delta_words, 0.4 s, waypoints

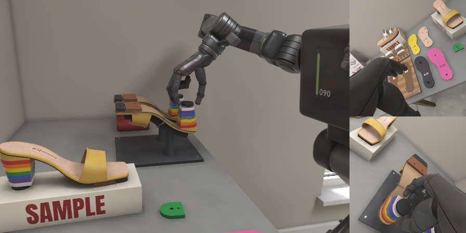R 39 177 811, -2 100 -1, -97 -2 -23, 43, tips 15 18 125, 24 76 125, 7 76 126, -10 41 66, -21 39 59. L 272 28 382, 0 100 0, 94 0 33, 96, tips 15 12 123, 21 -106 124, 4 -106 125, -13 -107 122, -28 -104 102. Base. Camera 343, 0 27 96, 100 -1 0

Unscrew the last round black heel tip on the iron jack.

R left 1 near 2 cw 48 close 14t500507500i500492500m500491500r500500498l500500500 L right 0 tipaway 0 B500500500
